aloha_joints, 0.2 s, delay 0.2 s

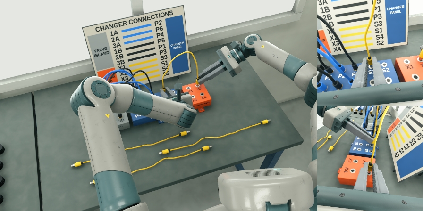R joints 83 35 -90 57 -31 71 -87, 747 -142 79, -6 87 -49, 100 7 -1, 13. L joints 108 9 -126 111 -145 79 126, 725 21 77, 87 6 -48, 7 -100 0, 14. Torso joints 594. Base. Camera -70 203 1053, 59 -11 -80, -24 -97 -4
[1.886, 0.156, -2.204, 1.942, -2.537, 1.380, 2.202, 0.11, 1.457, 0.616, -1.576, 0.997, -0.540, 1.243, -1.511, 0.10, 0.594, 0.000, 0.000, 0.000]

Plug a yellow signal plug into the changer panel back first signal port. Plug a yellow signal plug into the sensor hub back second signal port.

[1.845, 0.144, -2.229, 1.919, -2.573, 1.377, 2.227, 0.00, 1.421, 0.602, -1.576, 0.966, -0.541, 1.240, -1.548, 0.00, 0.594, 0.000, 0.000, 0.000]
